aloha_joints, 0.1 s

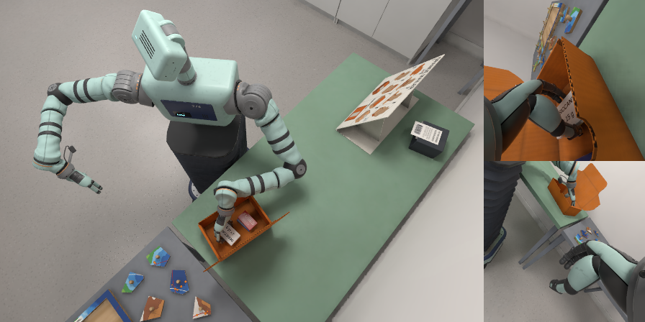R joints 3 81 4 111 130 -79 -27, 390 -370 125, 0 0 -100, 42 91 0, 33, tips 12 17 104, 18 62 105, 3 62 105. L joints 35 43 -42 120 45 -98 62, 476 172 27, 14 28 -95, -92 39 -2, 58, tips 12 -5 104, 18 -75 105, 2 -76 104. Torso joints 231. Base. Camera 657 312 1143, -40 -10 -91, -15 99 -4
[0.607, 0.756, -0.737, 2.099, 0.783, -1.712, 1.084, 0.72, 0.012, -0.005, 0.104, 0.018, -0.075, 0.105, 0.002, -0.076, 0.104, 0.050, 1.407, 0.077, 1.939, 2.273, -1.376, -0.469, 0.41, 0.012, 0.017, 0.104, 0.018, 0.062, 0.105, 0.003, 0.062, 0.105, 0.231, 0.000, 0.000, 0.000]

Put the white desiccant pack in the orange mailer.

[0.608, 0.756, -0.736, 2.098, 0.785, -1.714, 1.084, 0.84, 0.013, 0.001, 0.104, 0.018, -0.078, 0.105, 0.003, -0.081, 0.105, 0.049, 1.407, 0.077, 1.939, 2.273, -1.376, -0.469, 0.41, 0.012, 0.017, 0.104, 0.018, 0.063, 0.106, 0.003, 0.062, 0.105, 0.232, 0.000, 0.000, 0.000]
